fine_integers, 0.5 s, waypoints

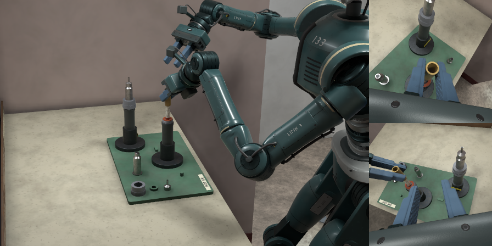R 502 -183 287, 56 56 -61, 71 -70 -1, 34. L 513 -63 223, 49 -54 -68, -74 -68 1, 16. Base. Camera 446 1577 895, 1 -91 -42, -100 -2 2
50189,-18275,28701,-23536,-9754,-11526,3437,51271,-6310,22254,23949,-10470,10378,1639,0,0,0

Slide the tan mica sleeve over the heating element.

50193,-18270,28702,-23537,-9755,-11526,3437,51260,-6294,20724,23945,-10540,10525,1501,1,0,1
